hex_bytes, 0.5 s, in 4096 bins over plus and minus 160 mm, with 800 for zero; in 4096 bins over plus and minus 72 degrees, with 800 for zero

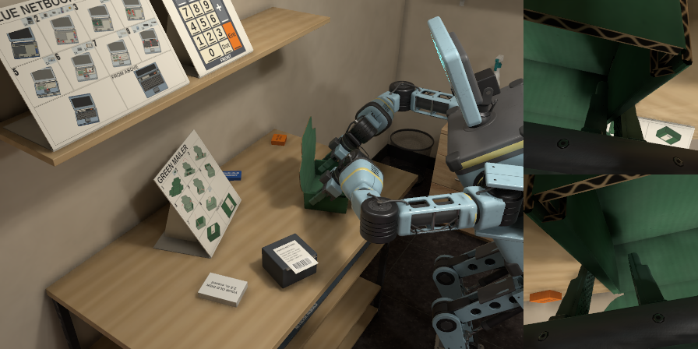R 199 1028 1604, -63 76 16, -25 0 -97, 40. L 149 1033 1400, -63 76 15, -25 -1 -97, 9. Base. Camera 1075, -1 55 83, 100 2 0

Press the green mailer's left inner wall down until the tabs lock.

800800800800800800A3886C8108817557F888DC91800800800
